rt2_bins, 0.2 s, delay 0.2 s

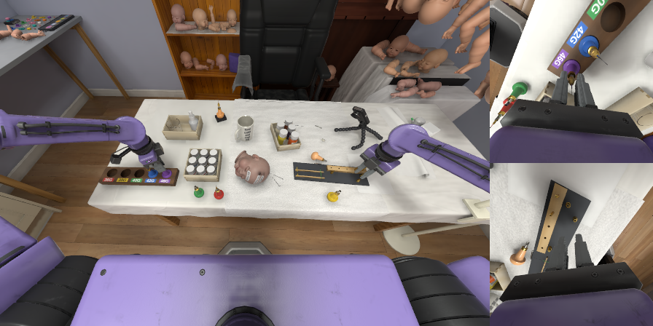R 427 -463 83, 0 1 -100, -88 -48 0, 18. L 453 337 89, 0 -1 -100, 90 43 0, 18. Base. Head 0 58. Camera 119 0 652, 53 0 -85, 0 -100 0

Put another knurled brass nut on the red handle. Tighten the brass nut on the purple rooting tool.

0 128 128 127 128 128 128 206 128 128 128 129 130 214 207 128 128 128 128 128
